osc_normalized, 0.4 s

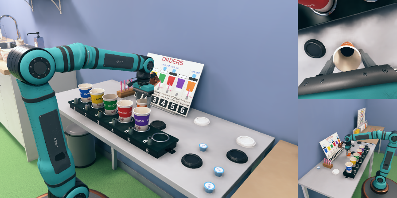R 492 205 69, 0 0 -100, -39 92 0, 69. Base. Camera 60 -871 572, 37 85 -37, 92 -39 2

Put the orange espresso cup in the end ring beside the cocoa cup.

[-0.004, -0.050, 0.320, 0.000, 0.000, 0.000, -0.19, 0.000, 0.000, 0.000]
